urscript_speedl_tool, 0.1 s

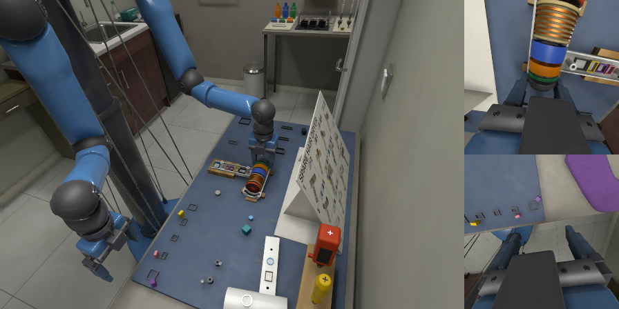R -319 584 293, 0 100 0, -35 0 -94, 94. L 64 674 682, 0 100 0, -93 0 36, 55. Base. Camera 1566, -5 68 74, 100 8 0

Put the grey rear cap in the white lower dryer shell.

speedl(in_tool([0.000, 0.000, 0.000, 0.00, 0.00, 0.00]), a=5) # right
rq_move(0) # right
speedl(in_tool([0.000, 0.000, 0.000, 0.00, 0.00, 0.00]), a=5) # left
rq_move(66) # left
set_base([0.000, 0.000, 0.00])
